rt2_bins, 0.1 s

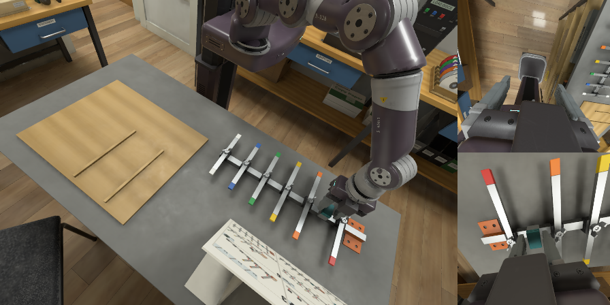R 518 -416 57, 1 0 -100, -100 -5 -1, 36. L 350 25 322, 0 0 -100, 0 -100 0, 94. Base. Camera 323 -799 593, -20 54 -81, 82 55 16

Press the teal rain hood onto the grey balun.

0 128 128 129 128 128 128 157 128 128 128 128 128 128 0 128 128 128
